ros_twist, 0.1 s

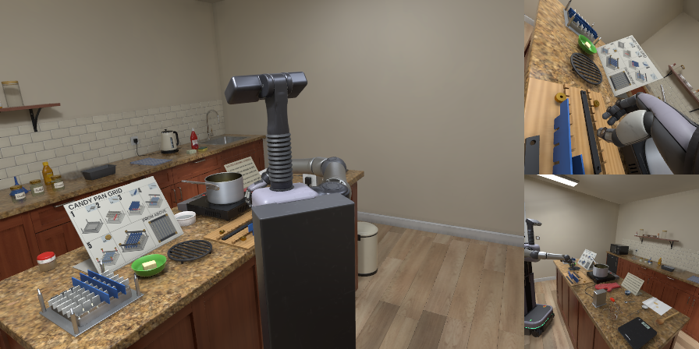R 591 -34 133, 3 16 -99, 17 97 17, 13, tips 12 26 105, 20 52 105, 5 52 105, -8 34 55. Base. Camera -860 279 657, 94 -23 -26, -26 -96 -8

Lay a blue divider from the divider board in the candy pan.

twist: {linear: {x: 0.120, y: -0.157, z: -0.025}, angular: {x: -0.02, y: 0.02, z: -1.00}}
gripper: {position: 0.014}
thumb: {thumb_x: 0.000, thumb_y: 0.000, thumb_z: 0.000}
index: {index_x: 0.000, index_y: 0.000, index_z: 0.000}
middle: {middle_x: 0.000, middle_y: 0.000, middle_z: 0.000}
ring: {ring_x: 0.000, ring_y: 0.000, ring_z: 0.000}
cmd_vel: {linear: {x: 0.000, y: 0.000}, angular: {z: 0.00}}
